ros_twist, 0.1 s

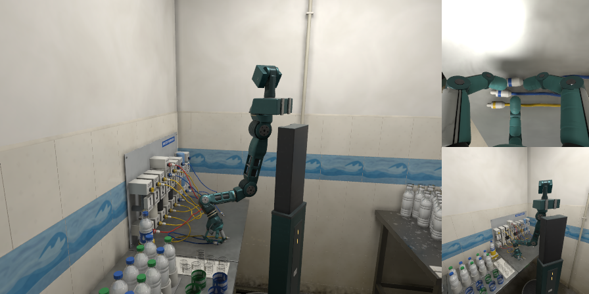R 205 239 23, 1 -11 -99, 100 -8 2, 30, tips 0 -23 136, 20 11 136, -20 12 137. Base. Camera -641 1378 849, 57 -80 -20, -81 -59 1

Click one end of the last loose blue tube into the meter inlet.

twist: {linear: {x: -0.002, y: -0.001, z: -0.061}, angular: {x: 0.09, y: 0.44, z: 0.02}}
gripper: {position: 0.030}
thumb: {thumb_x: 0.000, thumb_y: 0.000, thumb_z: 0.000}
index: {index_x: 0.000, index_y: 0.000, index_z: 0.000}
middle: {middle_x: 0.000, middle_y: 0.000, middle_z: 0.000}
cmd_vel: {linear: {x: 0.000, y: 0.000}, angular: {z: 0.00}}
